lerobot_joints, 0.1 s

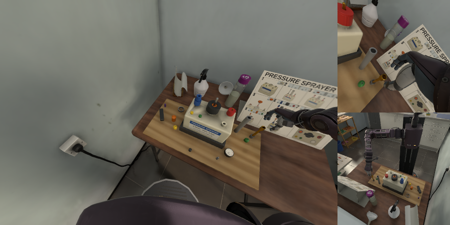R joints 117 89 -131 107 69 -42 28, 449 -410 164, 0 0 -100, 100 -1 0, 42, tips 13 12 105, 20 66 106, 5 67 106, -9 34 55, -18 33 50. Torso joints 650. Base. Camera 123 6 612, 59 8 -80, 12 -99 0
{"j1.pos": 116.7, "j2.pos": 89.1, "j3.pos": -130.8, "j4.pos": 106.8, "j5.pos": 69.3, "j6.pos": -42.0, "j7.pos": 27.7, "grip.pos": 53, "thumb_x.pos": 12.8, "thumb_y.pos": 11.6, "thumb_z.pos": 104.7, "index_x.pos": 19.8, "index_y.pos": 66.3, "index_z.pos": 105.6, "middle_x.pos": 4.7, "middle_y.pos": 67.0, "middle_z.pos": 105.5, "ring_x.pos": -8.5, "ring_y.pos": 34.1, "ring_z.pos": 55.2, "little_x.pos": -18.2, "little_y.pos": 33.0, "little_z.pos": 49.9, "t1.pos": 649.8, "forward.pos": 0.0, "left.pos": 0.0, "turn_left.pos": 0.0}

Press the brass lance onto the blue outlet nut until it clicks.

{"j1.pos": 116.7, "j2.pos": 89.1, "j3.pos": -130.8, "j4.pos": 107.0, "j5.pos": 69.0, "j6.pos": -42.0, "j7.pos": 28.1, "grip.pos": 53, "thumb_x.pos": 12.1, "thumb_y.pos": 11.1, "thumb_z.pos": 105.0, "index_x.pos": 20.1, "index_y.pos": 66.5, "index_z.pos": 105.9, "middle_x.pos": 4.8, "middle_y.pos": 66.9, "middle_z.pos": 105.6, "ring_x.pos": -8.6, "ring_y.pos": 34.1, "ring_z.pos": 54.7, "little_x.pos": -18.0, "little_y.pos": 33.0, "little_z.pos": 49.9, "t1.pos": 649.8, "forward.pos": 0.0, "left.pos": 0.0, "turn_left.pos": 0.0}
